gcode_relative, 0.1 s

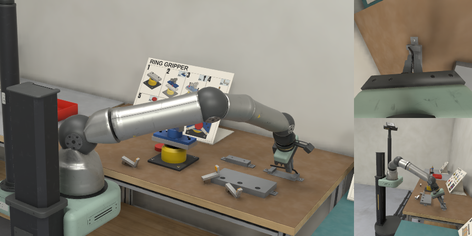R 672 -401 892, 51 1 -86, -86 -2 -51, 4. Base. Camera -1107 -1050 1691, 80 50 -32, 55 -84 4

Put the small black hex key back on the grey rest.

G91 G1 X-1.0 Y0.3 Z-3.3 A0.0 B0.0 C0.0 S0.4
